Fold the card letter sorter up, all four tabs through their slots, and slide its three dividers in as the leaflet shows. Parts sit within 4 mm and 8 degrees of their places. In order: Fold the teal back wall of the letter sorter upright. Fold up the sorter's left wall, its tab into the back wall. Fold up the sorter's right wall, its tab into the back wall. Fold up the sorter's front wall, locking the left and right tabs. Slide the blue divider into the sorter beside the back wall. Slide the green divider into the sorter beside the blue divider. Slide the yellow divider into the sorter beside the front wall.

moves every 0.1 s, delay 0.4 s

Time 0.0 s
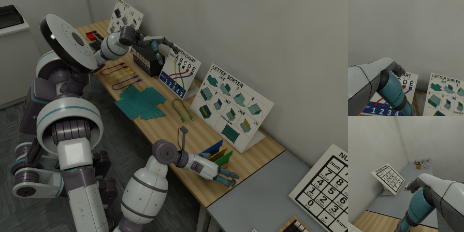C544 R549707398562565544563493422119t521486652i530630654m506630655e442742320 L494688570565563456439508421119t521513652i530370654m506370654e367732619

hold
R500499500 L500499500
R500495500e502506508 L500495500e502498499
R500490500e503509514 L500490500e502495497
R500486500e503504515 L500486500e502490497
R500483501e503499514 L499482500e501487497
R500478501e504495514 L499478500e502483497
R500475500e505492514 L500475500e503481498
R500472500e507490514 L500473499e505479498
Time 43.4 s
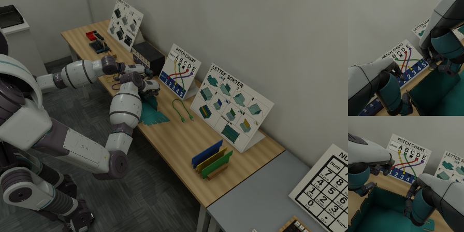C544 R469737537496598518585494553000t523554629i527573634m509556579e439710401 L458733568534593515415537463024t522472633i525411635m508445593e307708521

Ri499501500 L499495501t500501500i500501500
Rt500496501i500503500 L499490500t501504499i501504499m500500498
R500501500t500489502i499507500m500499504 L499487500t500504500i500501500m500501500
R500500499t501484503i499510501m500500507 L499486499499499501500t500499500i500502500
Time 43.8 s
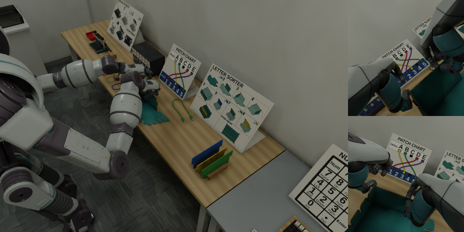C544 R469737537495598517585495553000t523553629i527574634m509556579e439711401 L457733570534593515415537463010t524463634i526418635m508445593e307707521

R502490497t501484502i498511501m500500507 L499488497497497502500t500496500m500500501
R506480494499498500500t501487502i499509501m500500508e518491496 L500493493495495503500t500497499i500503499m500500499
R513483489499492498500t500491502i499505500m500500506e530486486 L501498490494493503500t500493497i501508497m500500497
R520494483498486497500t500495500i499501500m500500505 L501502489493493504500t500499500i500500501m500499500
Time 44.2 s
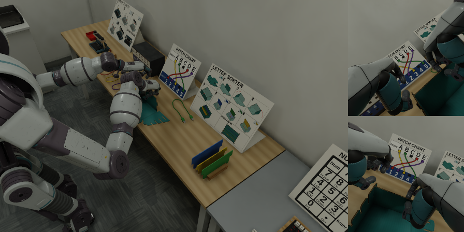C544 R469736537495598517585495553002t523545631i527580634m508555581e439710401 L457728570534593515415537462011t524465633i526421635m508446593e307706522

R522502481498483498500t500498500i500499500 L502504488493493504500t500499500i500501500m500500501
R523503482499482498500 L502502490494493504500t500502502i499496502m500500502
R522505482499482498500 L501504489494493504500t500501501
R522506482498482497500 L501505489494493504500
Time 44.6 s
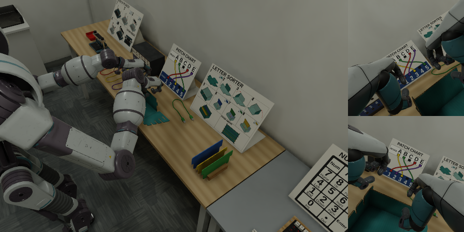C544 R473730534496599516580494560023t524529634i525590635m508555591e446707399 L457725567530595511418531453003t524459632i527427633m508446591e310708520

R522506482498482497500 L501504489494493504500
R523507482499483498500 L501504490494493504500
R523507482499483498500 L501505490493494504500
R522510481498482498500 L501506490494494504500
